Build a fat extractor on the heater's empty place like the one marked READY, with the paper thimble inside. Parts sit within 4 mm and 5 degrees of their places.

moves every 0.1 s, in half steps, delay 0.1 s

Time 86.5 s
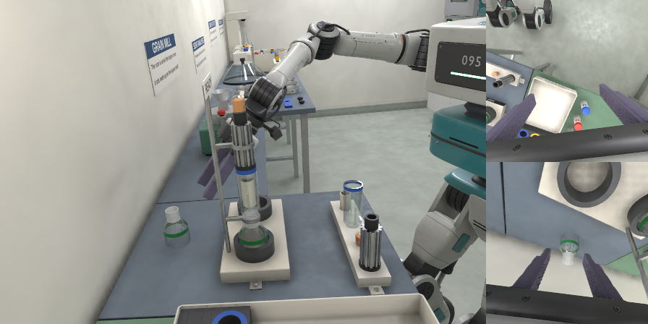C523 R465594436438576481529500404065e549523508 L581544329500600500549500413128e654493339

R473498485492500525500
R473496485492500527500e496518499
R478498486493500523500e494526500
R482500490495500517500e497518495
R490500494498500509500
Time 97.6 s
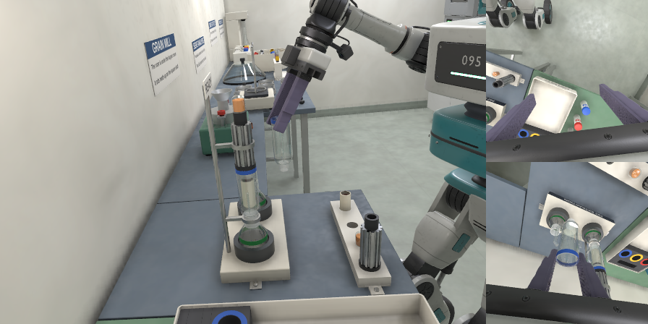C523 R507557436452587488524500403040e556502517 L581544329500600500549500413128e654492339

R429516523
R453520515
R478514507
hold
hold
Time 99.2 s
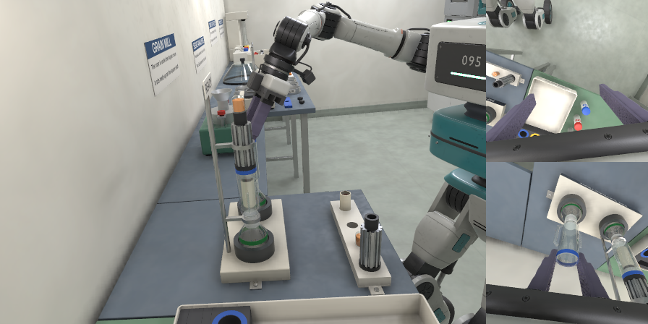C523 R490571442451587488524500403040e552511519 L581544329500600500549500413128e654493339

hold
R500502500500500500516
hold
hold
hold
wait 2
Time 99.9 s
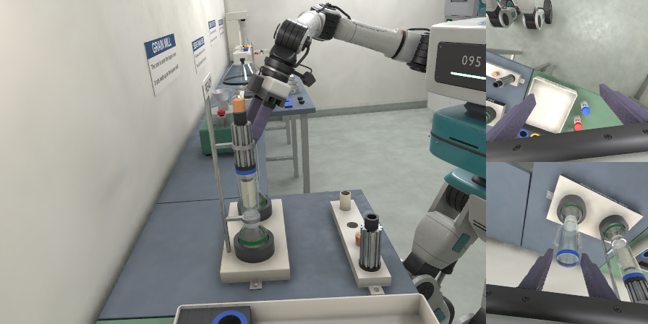C523 R490572442451587488524500403056e552512519 L581544329500600500549500413128e654493339

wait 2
R524486505
R549472511
R565472514
R575486512501500498497
R581508507e511480521
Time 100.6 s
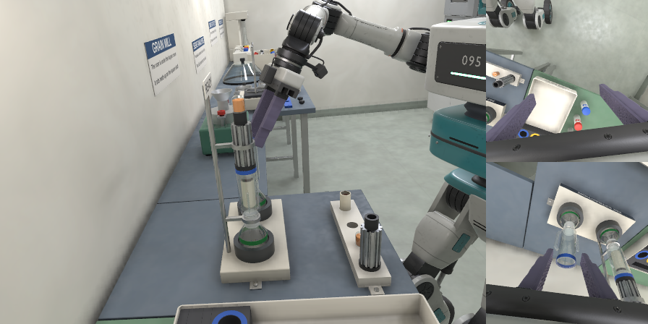C523 R500567444451586487524500403056e554508524 L581544329500600500549500413128e654493339

R585530503e509486514
R584546501
R581556499500500500497
R578560496
R576560495
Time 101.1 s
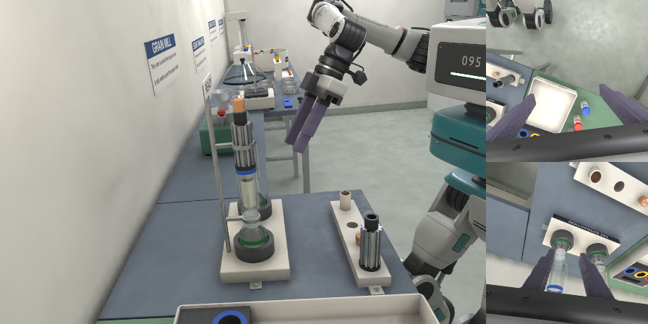C523 R523576445451586488524500403050e556506527 L581544329500600500549500413128e654493339

R575560496
R575562496501500498497
R573558495
R571552495
R557540499e495508461
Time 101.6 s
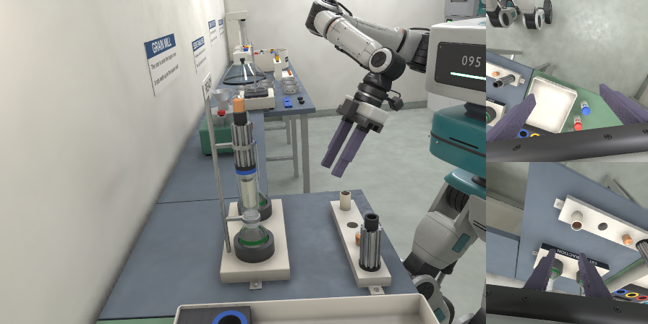C523 R544593443451586488524500403047e553510518 L581544329500600500549500413128e654493339

R543526500e499502470
R523512498
R506504500
R500500500
hold
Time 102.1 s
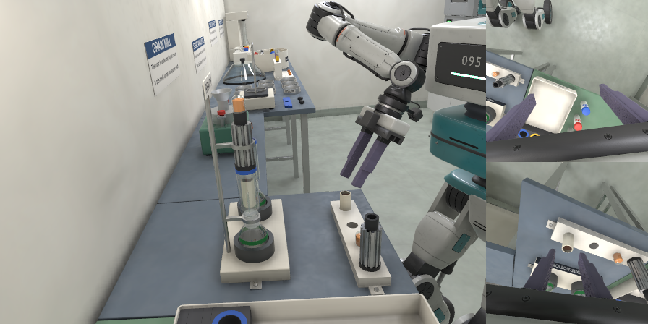C523 R553599443451586488524500403047e553511511 L581544329500600500549500413128e654493339

R498504499500500500497
R487522497
R478538494
R478540494498500499497
R484530497
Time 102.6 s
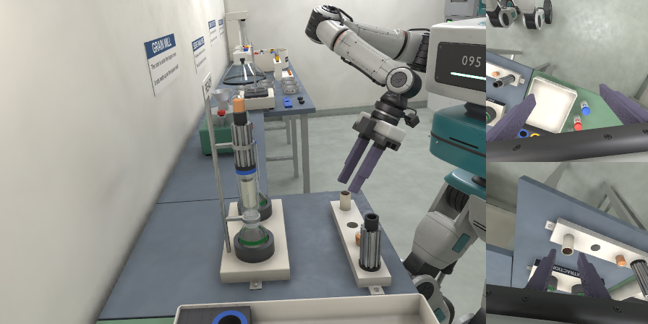C523 R551604442451587488524500403044e551514510 L581544329500600500549500413128e654493339

R490516499500500500497
hold
hold
R500498500500500500497
hold
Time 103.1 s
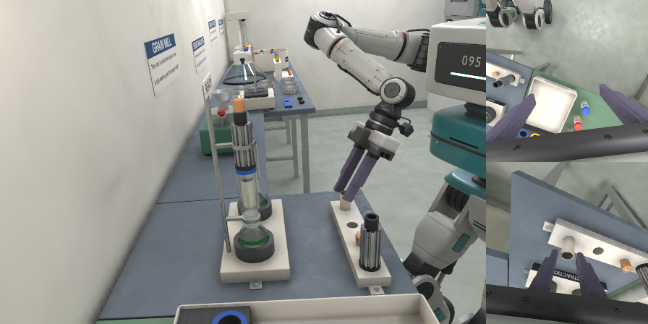C523 R549608442452587488524500403038e550517510 L581544329500600500549500413128e654493339

R500500500500500500497
hold
R500500500500500500497
hold
R500500500500500500497
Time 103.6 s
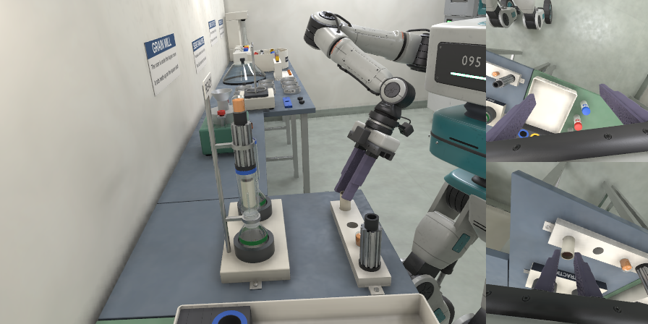C523 R549608442452587488524500403029e550517510 L581544329500600500549500413128e654493339

hold
R500500500500500500497
hold
hold
R500500500500500500496
R500500500500500500509
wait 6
R500476500
R497450500
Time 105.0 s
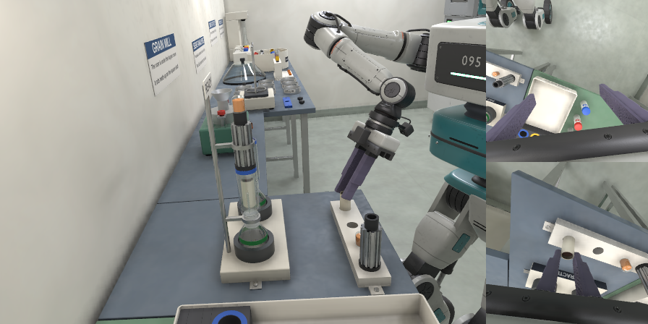C523 R549607442452587488524500403025e550517510 L581544329500600500549500413128e654493339

R487432499
R473420500
R460412500
R452408500
R446408501e519466530
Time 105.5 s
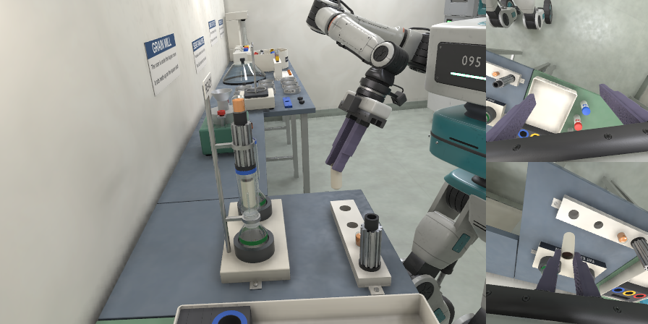C523 R542586442452587488524500403025e554508519 L581544329500600500549500413128e654493339

R442410500
R439412500
R436416500
R431420500
R426424499
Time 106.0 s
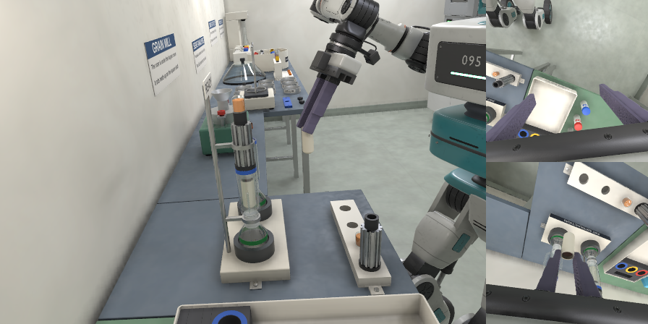C523 R525561442452587488524500403025e558501525 L581544329500600500549500413128e654492339

R421430500
R415440500
R408462499
R408484499
R425506501e493512478
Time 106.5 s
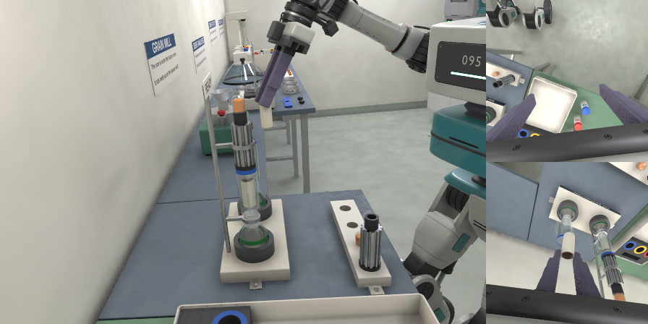C523 R501546442452587488524500403025e558500521 L581544329500600500549500413128e654492339

R449520501
R474516499
hold
hold
hold
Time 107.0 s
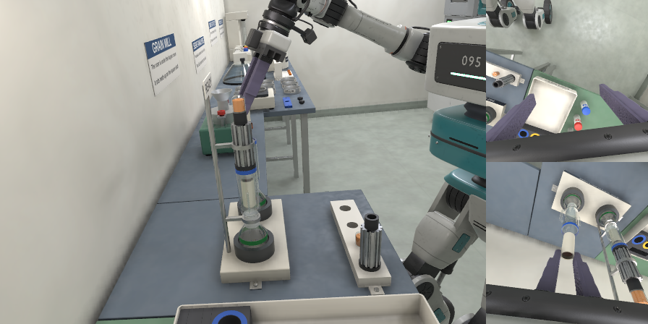C523 R492549442452587488524500403025e556503517 L581544329500600500549500413128e654493339

R502516501
R502534501
R502540501
R500538500
R500538500
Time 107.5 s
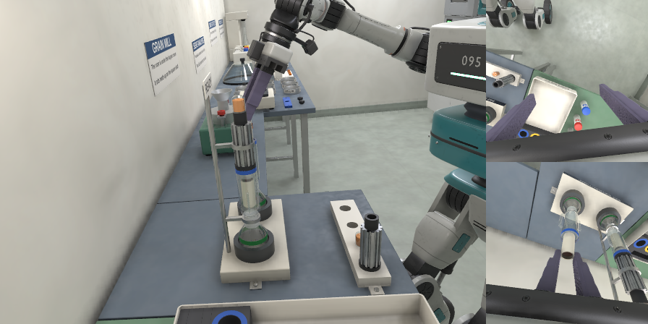C523 R492555442451587488524500403025e555505519 L581544329500600500549500413128e654493339

R500538500
R500534500
R500528500
R500514500
R502504501
